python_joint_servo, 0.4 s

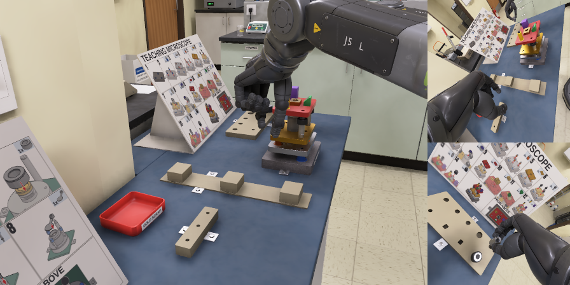R joints 104 53 -105 81 87 -48 16, 616 -313 95, 0 0 -100, 97 26 0, 12, tips 15 32 125, 24 59 126, 6 60 126, -10 41 61, -22 39 56. L joints 135 78 -115 114 111 -64 -10, 419 299 203, 0 0 -100, -71 71 0, 17, tips 15 -24 124, 15 -69 126, 6 -43 74, -10 -40 66, -21 -39 60. Torso joints 258. Base. Camera 265 906 439, 36 -84 -40, -92 -38 -2
right.servo_j([1.815, 0.927, -1.825, 1.418, 1.521, -0.845, 0.282])
right.gripper.move(0.012)
right.move_thumb(0.015, 0.032, 0.125)
right.move_index(0.024, 0.059, 0.126)
right.move_middle(0.006, 0.060, 0.126)
right.move_ring(-0.010, 0.041, 0.061)
right.move_little(-0.022, 0.039, 0.056)
left.servo_j([2.363, 1.355, -2.010, 1.982, 1.929, -1.124, -0.183])
left.gripper.move(0.017)
left.move_thumb(0.015, -0.024, 0.124)
left.move_index(0.015, -0.069, 0.126)
left.move_middle(0.006, -0.043, 0.074)
left.move_ring(-0.010, -0.040, 0.066)
left.move_little(-0.021, -0.039, 0.060)
torso.move(0.258)
base.move(0.000, 0.000, 0.000)

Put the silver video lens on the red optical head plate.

right.servo_j([1.957, 0.911, -1.847, 1.670, 1.423, -0.966, 0.579])
right.gripper.move(0.000)
right.move_thumb(0.016, 0.040, 0.122)
right.move_index(0.023, 0.053, 0.124)
right.move_middle(0.006, 0.056, 0.124)
right.move_ring(-0.010, 0.042, 0.059)
right.move_little(-0.022, 0.041, 0.053)
left.servo_j([2.362, 1.354, -2.010, 1.980, 1.929, -1.122, -0.184])
left.move_middle(0.006, -0.043, 0.073)
left.move_little(-0.021, -0.040, 0.059)
